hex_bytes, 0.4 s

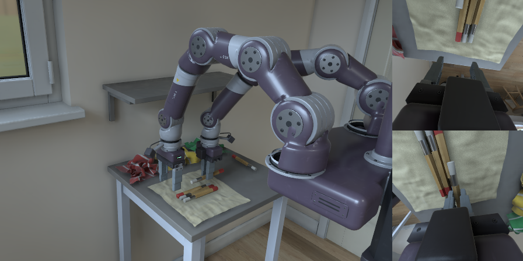R 68 577 1084, 0 100 1, -60 -1 80, 16. L -62 545 962, 0 100 0, 62 0 -78, 66. Base. Camera 1407, 2 35 94, 100 -5 0

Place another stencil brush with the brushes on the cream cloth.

A577398508127F67B3E4262979D7978008008004CA800800800
